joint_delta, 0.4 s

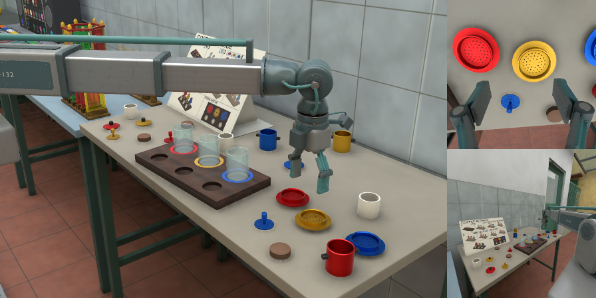R joints 46 90 182 182 0 -90 -41, 625 -591 93, 0 0 -100, -8 -100 0, 76. Torso joints 637. Base. Camera -66 -1235 585, 53 74 -41, 81 -59 -2

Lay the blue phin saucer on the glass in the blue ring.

R544479546546500520480500
